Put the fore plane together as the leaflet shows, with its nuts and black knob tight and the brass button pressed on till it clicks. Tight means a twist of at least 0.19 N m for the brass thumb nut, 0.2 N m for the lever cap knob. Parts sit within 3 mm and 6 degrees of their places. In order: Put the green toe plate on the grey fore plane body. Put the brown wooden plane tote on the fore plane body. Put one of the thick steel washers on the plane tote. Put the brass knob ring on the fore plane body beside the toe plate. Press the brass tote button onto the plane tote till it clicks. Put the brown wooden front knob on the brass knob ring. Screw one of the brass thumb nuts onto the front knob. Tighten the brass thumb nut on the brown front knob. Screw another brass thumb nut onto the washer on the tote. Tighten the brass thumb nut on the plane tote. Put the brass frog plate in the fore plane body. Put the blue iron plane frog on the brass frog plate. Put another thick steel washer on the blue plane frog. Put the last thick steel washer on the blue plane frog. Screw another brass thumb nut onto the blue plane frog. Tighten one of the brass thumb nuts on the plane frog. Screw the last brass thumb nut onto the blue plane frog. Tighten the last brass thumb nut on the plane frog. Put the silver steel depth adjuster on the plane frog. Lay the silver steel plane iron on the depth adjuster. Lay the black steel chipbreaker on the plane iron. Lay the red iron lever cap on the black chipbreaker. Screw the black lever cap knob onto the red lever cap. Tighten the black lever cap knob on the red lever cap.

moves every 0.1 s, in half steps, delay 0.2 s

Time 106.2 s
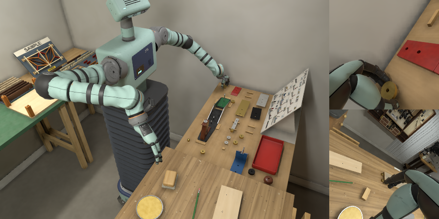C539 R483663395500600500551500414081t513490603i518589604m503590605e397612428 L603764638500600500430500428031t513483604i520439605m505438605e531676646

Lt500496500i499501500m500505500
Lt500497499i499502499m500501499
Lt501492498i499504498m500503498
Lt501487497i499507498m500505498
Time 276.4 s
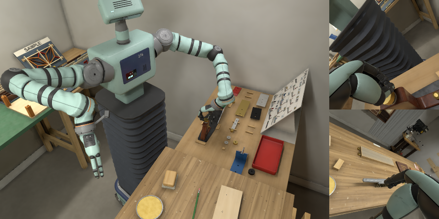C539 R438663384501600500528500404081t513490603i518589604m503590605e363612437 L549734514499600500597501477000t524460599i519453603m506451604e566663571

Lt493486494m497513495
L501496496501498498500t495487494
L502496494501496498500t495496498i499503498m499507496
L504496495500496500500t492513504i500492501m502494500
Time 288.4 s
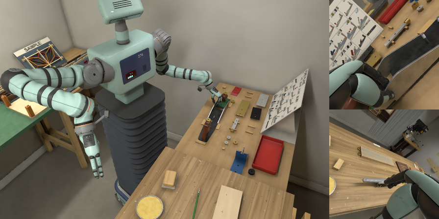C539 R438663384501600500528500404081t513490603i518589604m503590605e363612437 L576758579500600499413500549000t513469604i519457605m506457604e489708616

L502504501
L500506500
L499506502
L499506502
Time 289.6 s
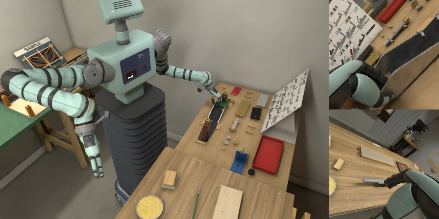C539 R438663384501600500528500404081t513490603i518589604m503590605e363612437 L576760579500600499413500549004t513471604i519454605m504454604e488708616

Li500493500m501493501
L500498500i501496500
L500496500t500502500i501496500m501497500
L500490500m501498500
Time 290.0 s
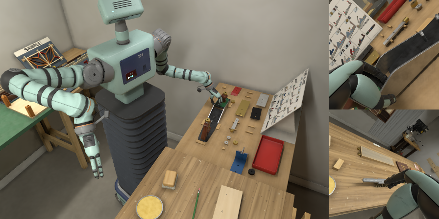C539 R438663384501600500528500404081t513490603i518589604m503590605e363612437 L576760579500600499413500549017t512476604i519446605m505446605e488708616

L502482501t500503500i500497500m500497500
L501470502t500503500i500497500m500497500
L499464502i500498500e499498504
L500476500
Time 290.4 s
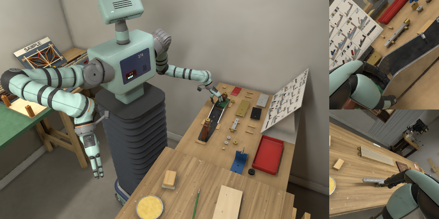C539 R438663384501600500528500404081t513490603i518589604m503590605e363612437 L576755579500600500413500549024t512478604i520442605m505442605e488707617

hold
hold
hold
hold
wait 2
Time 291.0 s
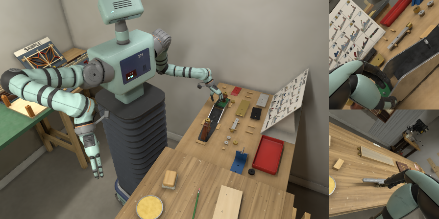C539 R438663384501600500528500404081t513490603i518589604m503590605e363612437 L576753579500600499413500549025t512479604i520441605m505441605e488707617

hold
L502512499
L505524495502498501500
L505526495
L505522497500500500500
L504518499
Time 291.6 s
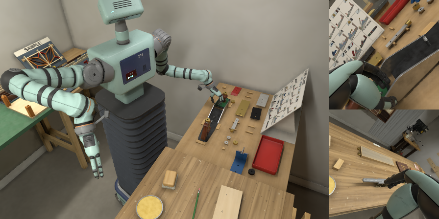C539 R438663384501600500528500404081t513490603i518589604m503590605e363612437 L577757578500600500412500548025t512479604i520441605m505441605e489708615

L504512499
L504504499
L505502497
L505500497
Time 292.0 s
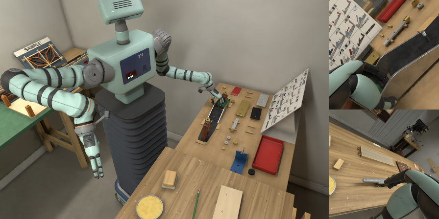C539 R438663384501600500528500404081t513490603i518589604m503590605e363612437 L578761578500600500413500548025t512479604i520441605m505441605e490709614

L505498497
L504498499
L504498499
L507498498t501499500
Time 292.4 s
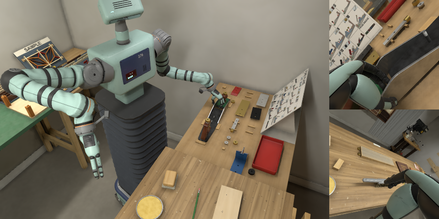C539 R438663384501600500528500404081t513490603i518589604m503590605e363612437 L578761577500600500413500548027t512481604i520441605m505441605e491709614

hold
L504500499
Lt500496500
L502502499t500495500
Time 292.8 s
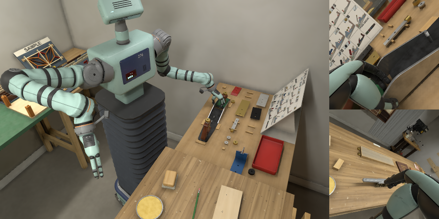C539 R438663384501600500528500404081t513490603i518589604m503590605e363612437 L579761577500600500413500548029t513483605i520441605m505441605e492709613

L502504499t500494500
L502504499t500493500
hold
L502502499t500492499
hold
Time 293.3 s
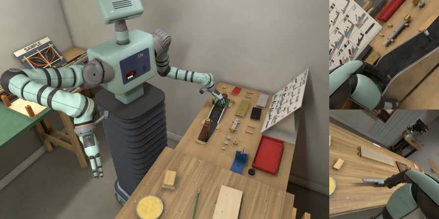C539 R438663384501600500528500404081t513490603i518589604m503590605e363612437 L579762577500600500413500548029t513483605i520441605m505441605e492709613

Lt500491498
hold
Lt501491498
L505498497t501491498
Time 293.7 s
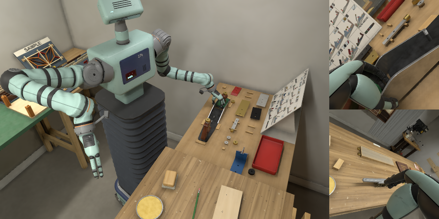C539 R437663384501600500528500404081t513490603i518589604m503590605e363612437 L579762577500600500413500548028t512482605i520441605m505441605e492709613

L507496498
L507494498t501492498
hold
L505494495t501491498
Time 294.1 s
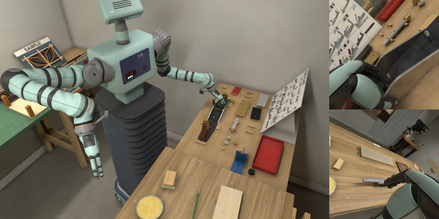C539 R438663384501600500528500404081t513490603i518589604m503590605e363612437 L579762577500600500413500548027t513481605i520441605m505441605e492709613

L507496496
L507496496
Lt500489498
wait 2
L500496500t500488498
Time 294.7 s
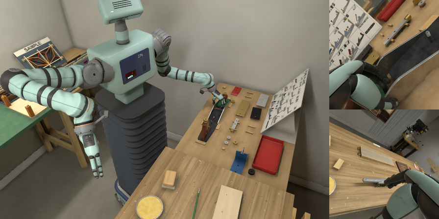C539 R438663384501600500528500404081t513490603i518589604m503590605e363612437 L580762577500600500413500548028t513482605i520441605m505441605e492709613

L493496502
L490494506t501488497
L490492507t501490498
L492488506t501493498
L495484503t500497499
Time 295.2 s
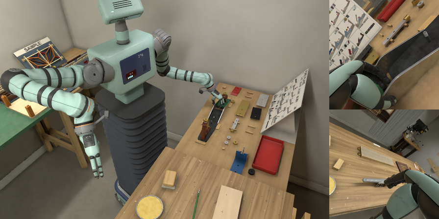C539 R438663384501600500528500404081t513490603i518589604m503590605e363612437 L578761578500600500413500548021t513475604i520441605m505441605e490709614

Lt500501500
Lt500502500
Lt500504501
Lt500507501
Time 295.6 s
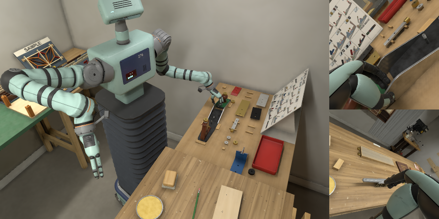C539 R438663384501600500528500404081t513490603i518589604m503590605e363612437 L577759578500600500413500548018t513472603i520441605m505441605e489708615

L500494500
L500484500t500505501
L504472501t500506501i500497500m500497500
L515456500t500510500i500492500m500491500
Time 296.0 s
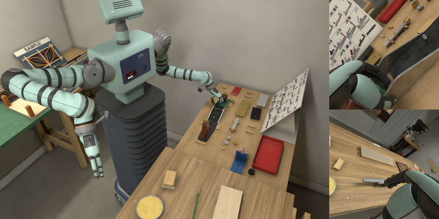C539 R438663384501600500528500404081t513490603i518589604m503590605e363612437 L577758578500600500413500548024t513478604i520441605m505441605e489708616

L530448496t500514500i500486500m500486500
L562456493t500517500i500483500m500483500e562498493
L591472488t500515500i500486500m500486500
L606484486
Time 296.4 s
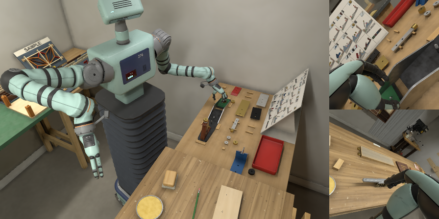C539 R438663384501600500528500404081t513490603i518589604m503590605e363612437 L584748578500600500413500548050t513491604i520429605m505429605e497707616

L608494485
L599500487
L588506490
L571516493
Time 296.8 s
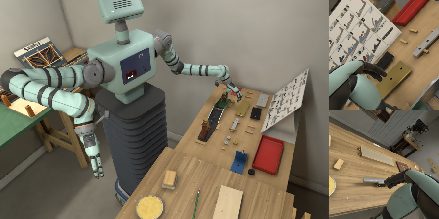C539 R438663383500600500528500404081t513490603i518589604m503590605e363612437 L610748575499600500413499549068t513501604i520421605m505420605e519704610

L554524494
L535530495
L519532497
L508526500
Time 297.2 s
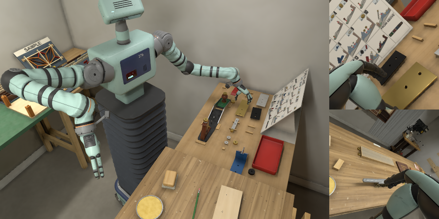C539 R438663383501600500528500404081t513490603i518589604m503590605e363612437 L620753573499600500413499549068t513501604i520421605m505420605e530702603

L502516501
L500506500
hold
hold
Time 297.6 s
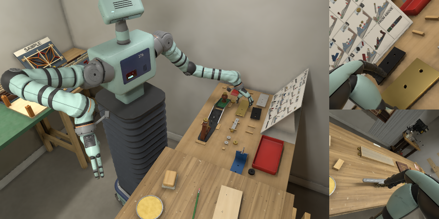C539 R438663383500600500528500404081t513490603i518589604m503590605e363612437 L621757573499600500413500548068t513501604i520421605m505420605e532702601

hold
hold
hold
L498496501
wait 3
L498512501
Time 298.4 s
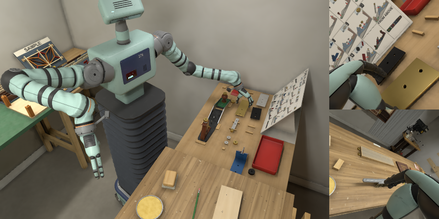C539 R438663383501600500528500404081t513490603i518589604m503590605e363612437 L621757573500600500413500548068t513501604i520421605m505420605e532702601

L498526501499500498500
L499526502
L499520502
L498514501
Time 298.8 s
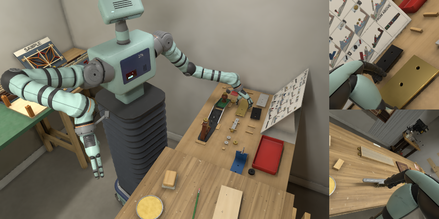C539 R438663383501600500528500404081t513490603i518589604m503590605e363612437 L621762573501600499413501548068t513501604i520421605m505420605e532702600

L498506501
L500500500
hold
hold
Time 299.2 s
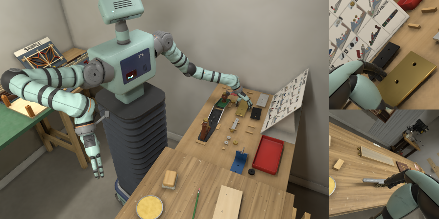C539 R438663383501600500528500404081t513490603i518589604m503590605e363612437 L621764573501600499413501548068t513501604i520421605m505420605e532702599

Lt500496500i500503500m500503500
Lt500493500i500505500m500505500
L498498501i500505500m500505500
Lt500493500i500505500m500505500
Lt500494500i500505500m500505500
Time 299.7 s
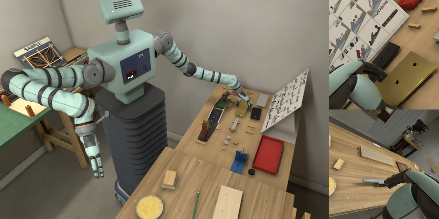C539 R438663383500600500528500404081t513490603i518589604m503590605e363612437 L621764573501600499413501548058t513496604i520425605m505425605e532702599

Lt500494500i500501500m500500501
Lt500497500i500501500m500501500
Lt500493500i500503500m500503500
Lt500489500i499506500m500506499
Li499507500
Lt500488499i499507500m500507499
hold
Li500507500
Lt501488499
hold
Lt501486499i499508500m500507499
Lt501478497i499512500m500511499
L499496502t501476496i499513499m500512498
L499494502t502475496i499514499m499513498
L499490502
L499486502
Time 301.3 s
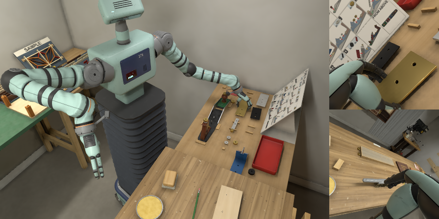C539 R438664383500600500528500404081t513490603i518589604m503590605e363612437 L621764573501600500413501548052t513492604i520427605m506427605e532702599

L498482499
L498486499
hold
L498492501
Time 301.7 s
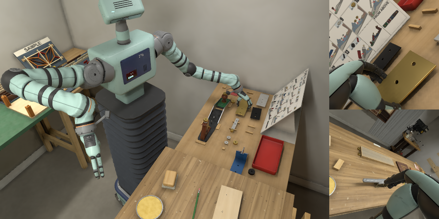C539 R438663384500600500528500404081t513490603i518589604m503590605e363612437 L621762573501600500412501548052t513492605i520427605m505427605e532702600

hold
hold
L500482500
L500468500
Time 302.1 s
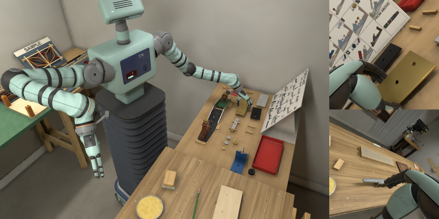C539 R438663383500600500528500404081t513490603i518589604m503590605e363612437 L621762573501600499413501548052t513492605i520427605m505427605e532702600

L498458501e496502507
L492450498
L466452488
L436456476
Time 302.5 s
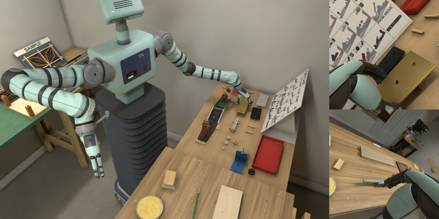C539 R438664384500600500528500404081t513490603i518589604m503590605e363612437 L621754573501600500413501548052t513492605i520427605m505427605e530702602

L410470466
L394484457t500474495
L388494456e413532500
L390498456
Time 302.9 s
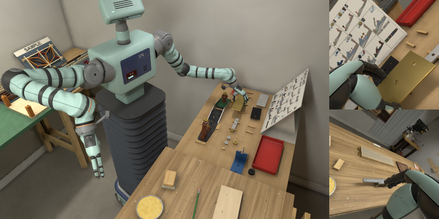C539 R438663384500600500528500404081t513490603i518589604m503590605e363612437 L606748567501600500412501548052t513492605i520427605m505427605e516708606

L399498459
L411498462
L424500468
L436504476
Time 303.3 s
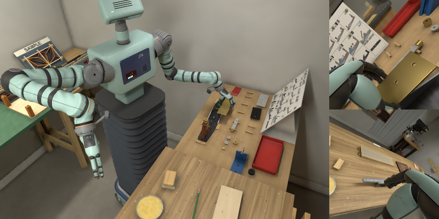C539 R438664383501600500528500404081t513490603i518589604m503590605e363612437 L581748556501600500412501548052t512492604i520427605m505427605e498713604

L459514484
L479524492e485500502
L490524497499500502500e496498507
L498514499
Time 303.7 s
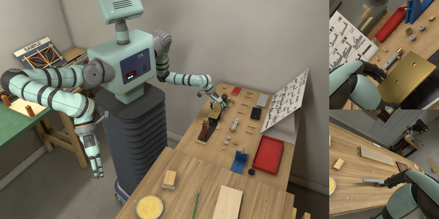C539 R438664383501600500528500404081t513490603i518589604m503590605e363612437 L571752552501600500412501548052t512492604i520427605m505427605e490714603

L500506500
hold
L499496502
Lt502475496m500512498
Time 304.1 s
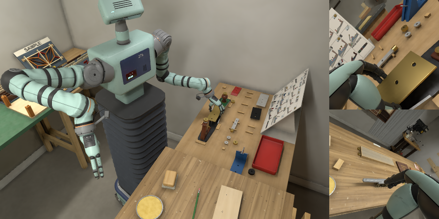C539 R438663383501600500528500404081t513490603i518589604m503590605e363612437 L571755552500600499412501548052t512492604i520427605m505427605e489714603

hold
L500498500502500499500
L500502500503498497500
L499502502
L499502502
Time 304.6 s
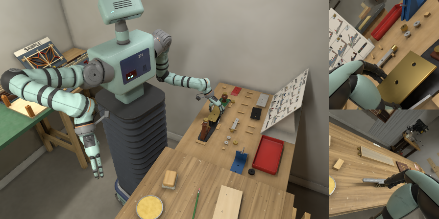C539 R438663383501600500528500404081t513490603i518589604m503590605e363612437 L571755552502600501412501548052t512492604i520427605m505427605e489714603

hold
L500498500
L499498502
hold
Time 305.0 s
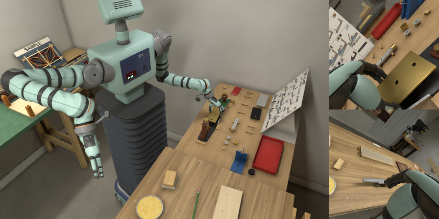C539 R438663383501600500528500404081t513490603i518589604m503590605e363612437 L571756552502600501412501547052t512492604i520427605m505427605e489714603

hold
hold
L500498500502500501500
L500500500
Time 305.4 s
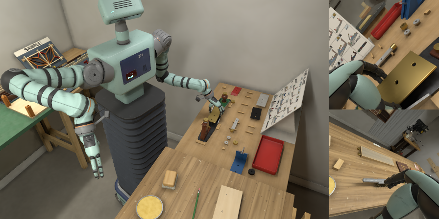C539 R438664383501600500528500404081t513490603i518589604m503590605e363612437 L571756552502600501412501547052t512492604i520427605m505427605e489714603

L502500501
L502500501
L499502502
L499502502
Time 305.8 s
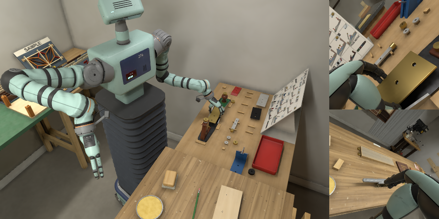C539 R438664383501600500528500404081t513490603i518589604m503590605e363612437 L571757552502600502412501547052t512492604i520427605m505427605e489714602

hold
hold
L500498500
hold
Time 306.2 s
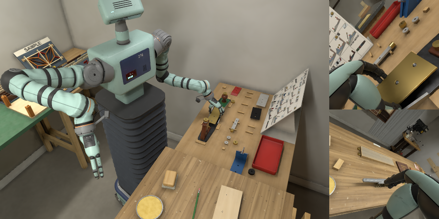C539 R438663383501600500528500404081t513490603i518589604m503590605e363612437 L571758552502600502412501548052t512492604i520427605m505427605e489714602

Lt501487499i500506500m500506499
Lt499500500i500500501m500500501
Lt500501500i500499500m500499500
Lt500501500i500498500m500498500
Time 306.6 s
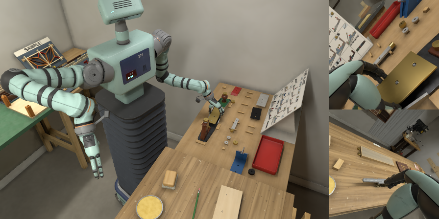C539 R438663383501600500528500404081t513490603i518589604m503590605e363612437 L571758552502600502412501547055t512494605i520427606m505427605e489714602

Lt500502500i500497500m500497500
L501500502t500506500i500495500m500495500
Lt500507500i500494500m500491500
Li500497500m500490500
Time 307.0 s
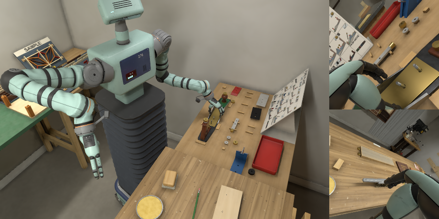C539 R438664383501600500528500404081t513490603i518589604m503590605e363612437 L571758552502600502412501547058t512495605i520424606m505425605e489714602

Lt500502500m500491500
Lm501500500
Li500501500m500504500
Lm500505500
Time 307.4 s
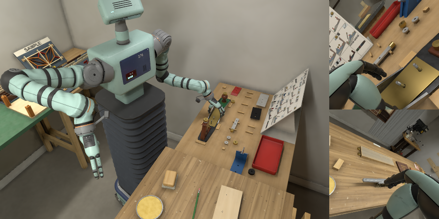C539 R438664383501600500528500404081t513490603i518589604m503590605e363612437 L571758552502600502412501547069t512500605i520421606m505416605e489714602

hold
hold
Lm500501500
hold
hold
L502498501
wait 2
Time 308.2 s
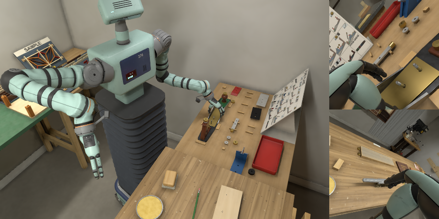C539 R438664383501600500528500404081t513490603i518589604m503590605e363612437 L571758552502600502412501547066t512500605i520422606m505421605e489714602

hold
L500484500
L502470494t501502500i500498500m500498500
L508470471e526500497
L514476444e541504480
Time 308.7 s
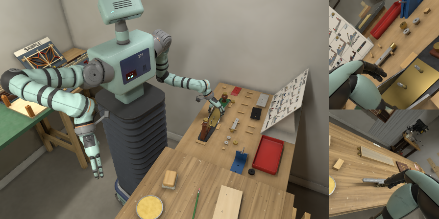C539 R438663383501600500528500404081t513490603i518589604m503590605e363612437 L571755551502600502412501547067t512500605i520421606m505421605e489714602

L519482418e544512448
L523486398e557510439
L524488384e562506428
L526486379498502499500e566500421
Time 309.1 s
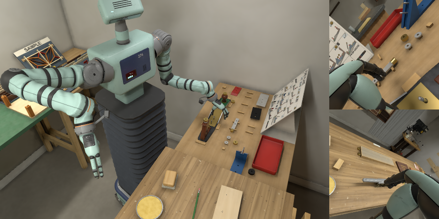C539 R438663384501600500528500404081t513490603i518589604m503590605e363612437 L575751534501600502412500547070t513502605i520420606m505419605e500716593

L525486376e569492418
L525486376498502501500e573482419
L526484379e570472414
L527484381e561466409
